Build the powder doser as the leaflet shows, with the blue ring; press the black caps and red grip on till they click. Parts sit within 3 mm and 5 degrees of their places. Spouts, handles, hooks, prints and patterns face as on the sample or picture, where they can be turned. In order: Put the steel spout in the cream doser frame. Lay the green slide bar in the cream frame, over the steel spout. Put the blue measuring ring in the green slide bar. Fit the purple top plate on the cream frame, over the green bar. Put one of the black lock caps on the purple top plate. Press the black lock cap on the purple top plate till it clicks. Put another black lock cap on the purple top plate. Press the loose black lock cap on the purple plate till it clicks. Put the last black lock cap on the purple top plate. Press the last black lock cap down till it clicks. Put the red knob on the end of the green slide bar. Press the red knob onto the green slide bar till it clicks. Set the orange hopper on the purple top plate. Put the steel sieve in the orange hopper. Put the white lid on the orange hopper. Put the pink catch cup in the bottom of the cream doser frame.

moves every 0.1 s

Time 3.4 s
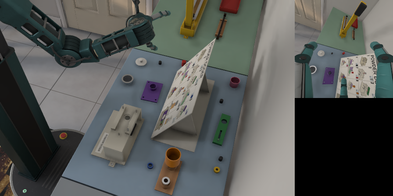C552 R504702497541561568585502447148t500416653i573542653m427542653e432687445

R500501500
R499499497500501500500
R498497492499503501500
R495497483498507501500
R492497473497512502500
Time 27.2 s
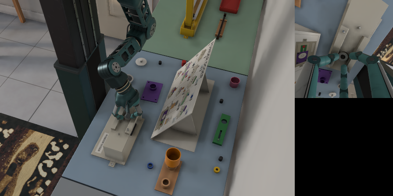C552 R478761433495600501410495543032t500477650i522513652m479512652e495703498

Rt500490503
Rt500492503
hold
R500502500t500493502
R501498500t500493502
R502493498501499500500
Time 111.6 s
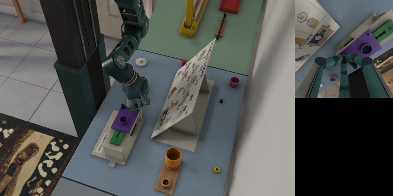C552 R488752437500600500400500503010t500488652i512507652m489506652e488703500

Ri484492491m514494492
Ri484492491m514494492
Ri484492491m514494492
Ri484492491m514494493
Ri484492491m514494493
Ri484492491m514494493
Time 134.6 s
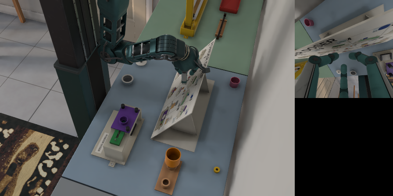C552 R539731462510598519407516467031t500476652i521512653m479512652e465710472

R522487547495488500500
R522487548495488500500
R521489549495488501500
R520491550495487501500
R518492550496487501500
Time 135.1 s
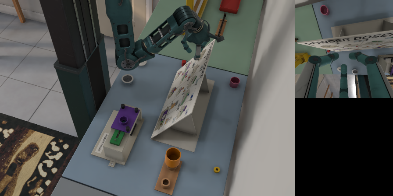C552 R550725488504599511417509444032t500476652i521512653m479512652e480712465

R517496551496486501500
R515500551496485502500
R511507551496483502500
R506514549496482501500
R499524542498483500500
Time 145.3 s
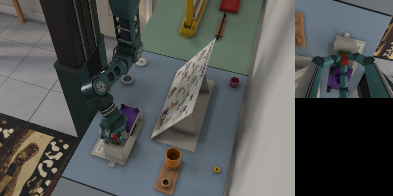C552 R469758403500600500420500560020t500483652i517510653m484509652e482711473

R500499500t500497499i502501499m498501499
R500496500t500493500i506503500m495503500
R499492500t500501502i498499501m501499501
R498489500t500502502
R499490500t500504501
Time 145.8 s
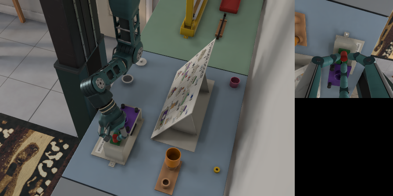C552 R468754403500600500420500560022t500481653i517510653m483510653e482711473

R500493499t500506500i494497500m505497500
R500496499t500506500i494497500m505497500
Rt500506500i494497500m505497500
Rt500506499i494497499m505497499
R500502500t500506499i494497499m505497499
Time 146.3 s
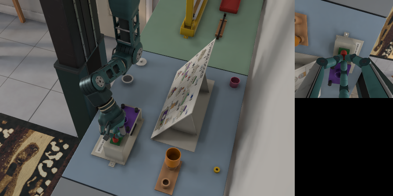C552 R468752403500600500420500560005t500490652i509505653m490506652e482711472

Rt500506500i494497500m505497500
R500503500i495497500
Rt500504500m504498500
Rt500505498i494497497m504497498
R500502500t500506497i493496496m506496497
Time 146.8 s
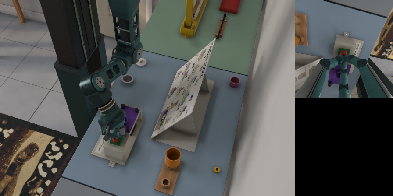C552 R468752403500600500420500560000t500493654i507504654m492504653e482711472

R500505500
R500507500i493496496
R500509501t500506497
R501513501501500499500t500520488i476486482m523487483
R501516501t500533475i462478461m537478463
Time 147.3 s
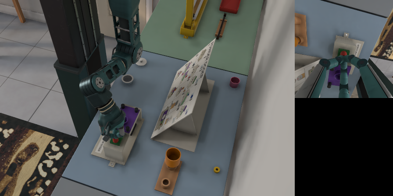C552 R468754403500600499420501560000t500494653i506503653m494504652e482711472

R501518501t500539466i456474446m543475448
R502518501i456475448m542476449
R500502498500500500500t500538468m542476450
Ri457475449m542476451
hold
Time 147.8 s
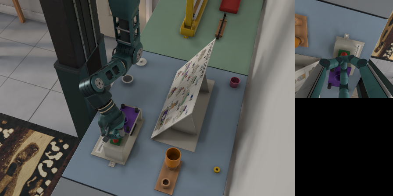C552 R468754402501600498420501560000t500495652i505503652m495503652e482711472

hold
hold
R501497502502500500500
R502493503t500537469i457475450m541476452
R505491500t500521483i470483471m528484472
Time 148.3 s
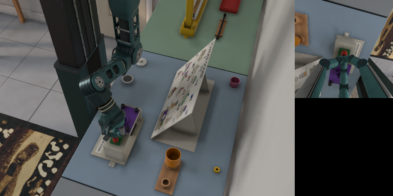C552 R468752403501600500420501560000t500495652i505503652m495503652e481711471

R512492498499500498500t500490497i501501494m497502495
R524493494496499496500t500462501i533519501m467519501
R536494491493499493500i537521501m464521502
R543497489492499491500t500468502
R546499487491499490500i515509500
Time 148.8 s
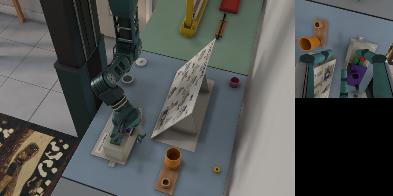C552 R483748399509599492420512559068t500458653i537521653m463521653e481711475

R547503487490500488500
R547507488490501487500
R545511489491501487500
R543512489491501487500
R538512489492501488500
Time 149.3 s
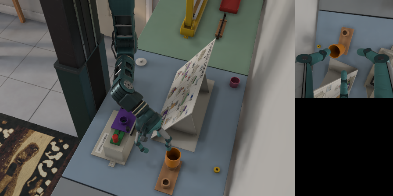C552 R511752391532591474427541555080t500451653i541524653m458524652e478710482

R533512490493501489500
R529511491494500490500
R524510493495500492500
R519507494496500494500
R515506496497500495500
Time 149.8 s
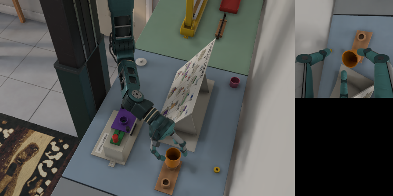C552 R524756387545583466434556550080t500451653i541524653m458524652e475710480

R510505497498500497500
R506503498498500498500
R503502499
hold
hold
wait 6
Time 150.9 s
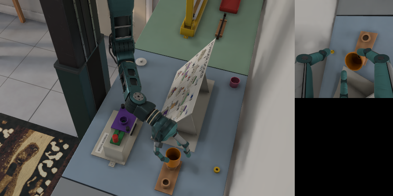C552 R527757386547581464436559549080t500451653i541524653m458524652e475710479

R499508500
R498514499t500503500i498499500m502499500
R498516499t500508500i493496500m507496500
R499515499t500512500i490494500m510494500
R499509499t500502500i497499500m502499500
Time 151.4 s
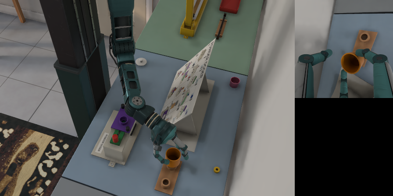C552 R526762386547581465436559549067t500459653i536521653m463521652e475710478

Rt500506498i492496498m507496498
Rt500509497i487492496m513493496
R500502500t500513497i483490495m517490495
hold
Rt500504499
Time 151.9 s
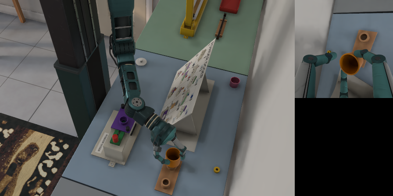C552 R526763386547581464436559549055t500471650i534520652m466520652e475711478

hold
hold
R500496500
R500490500
R500484500
R500479500
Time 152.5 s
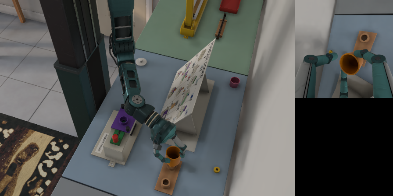C552 R526759386547581464436559549054t500472649i534520652m466520652e475710479

R501470500
R501462500
R500458500501501500500
R501458500
R502462500502501501500
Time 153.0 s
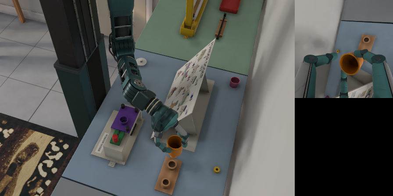C552 R526738386546581465436558550054t500472649i534520652m466520652e475710479

R503469500503502502500
R503477500503502501500
R503485501502501500500
R501493501501501500500
hold
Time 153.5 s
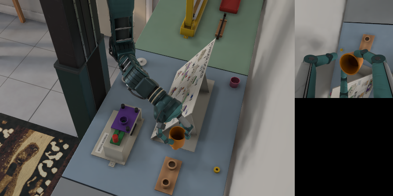C552 R527727386544584467436555554054t500472649i534520652m466520652e475711476

hold
hold
B497500500
B490500500
B479500500
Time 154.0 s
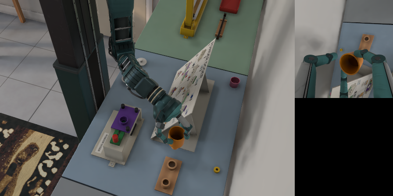C552 R526727387543584467436555555054t500472649i534520652m466520652e474711476

B468500499
R496499501 B457500499
B449500499
B442500499
B437500499
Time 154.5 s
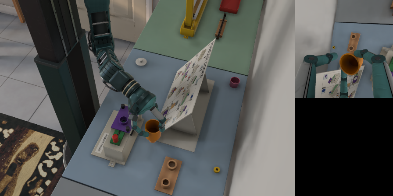C552 R503727395544584466437555555054t500472649i534520652m466520652e451711484

B434500498
B434500498
B435500498
B437500499
B442500499
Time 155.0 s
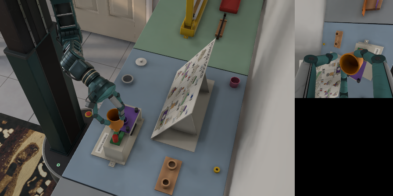C552 R469727407544583466437555555054t500472649i534520652m466520652e418711496

B450500499
B458500499
B468500499
B478500500
B489500500
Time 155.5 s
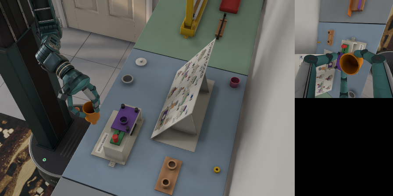C552 R449726414544583466437555555054t500472649i534520652m466520652e399711503

hold
hold
hold
hold
hold
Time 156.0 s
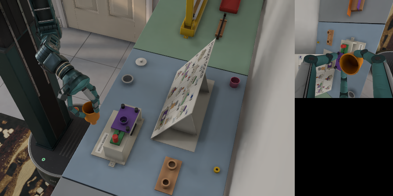C552 R449727414543584466437555555054t500472649i534520652m466520652e398711504

hold
hold
hold
hold
R507500502500498500500
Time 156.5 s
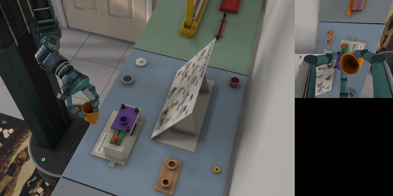C552 R449727414543584466437555555054t500472649i534520652m466520652e398711504

R515499505499496500500
R527497508499493499500
R538496511499490499500
R541496512498489499500
R539498511498490499500
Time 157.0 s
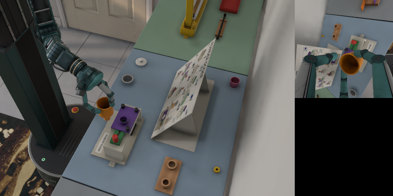C552 R465725418548582470431557544054t500472649i534520652m466520652e398711499

R532502509499492498500
R525506506499494498500
R516511504499496499500
R509513503
R504511501500499499500
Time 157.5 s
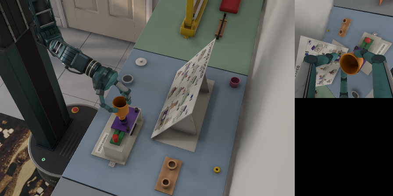C552 R477728422552581474427558536054t500472649i534520652m466520652e399712496

R501508500500499499500
hold
R500502500
hold
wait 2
R501506502500500501500
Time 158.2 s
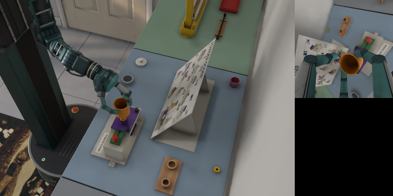C552 R478730422553581474428559536054t500472649i534520652m466520652e399712496

R502511503500500502500
R502512503
R501512502
R500511501
R500510500
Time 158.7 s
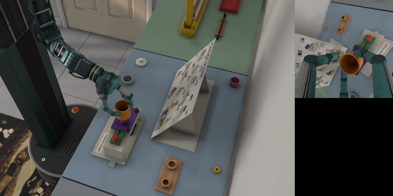C552 R478735423552582474427558536054t500472649i534520652m466520652e398711497

hold
hold
hold
Rt500497501i487492496m513492497
Rt500489502i496498499m505497499
R500500500t500481503i506504500m494503501
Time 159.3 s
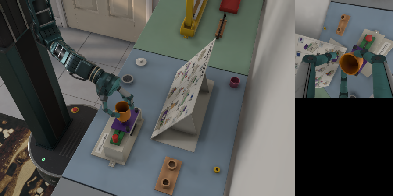C552 R478736423552582474427558536060t500466651i535520652m465520652e398711497

Rt500481502i510506500m491505500
R501501499t500487501i510506500m490506500
Ri506504500m494504500
R500501500i502501500m498501500
hold
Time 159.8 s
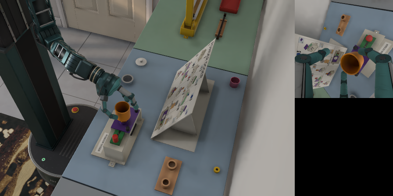C552 R478736423552582474427558536085t500449652i544526652m456525652e398712497

hold
R500501500
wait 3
R500494500
R501487501499500501500
R504481505496498501500
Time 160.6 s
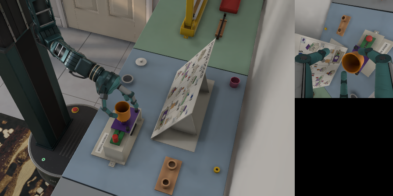C552 R479733423551582474426558535085t500449652i544525652m456525652e398712496

R508479510493495502500t500502500i498499500m502499500
R512483515490492504500t500504500i495497500m505497500
R514490518487490505500t500502500i498499500m502499500
R515497520486490505500t500505500i494496500m506496500
R516501520486490505500t500499500i501500500m499501500
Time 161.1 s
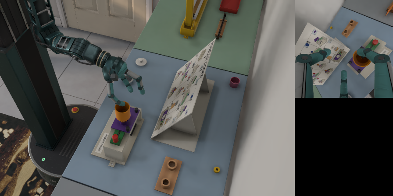C552 R484726429550580466419557516079t500452652i541524652m459524652e397711496

R516504521486489506500t500499500
R515507521487489506500
R513510522487489506500
R512512522487489506500
R511515524488489507500
